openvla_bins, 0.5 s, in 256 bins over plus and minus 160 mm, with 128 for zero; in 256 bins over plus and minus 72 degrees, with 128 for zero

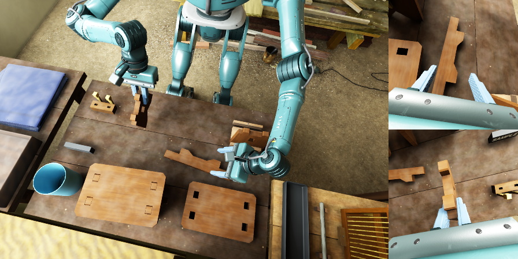R -173 -100 640, -9 62 78, -98 -20 5, 16. L 82 110 664, -59 12 80, 34 -87 37, 72. Base. Camera 1397, 3 -40 -92

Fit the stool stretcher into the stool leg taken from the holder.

128 128 128 128 128 128 0 119 129 131 127 128 128 134 128 128 128
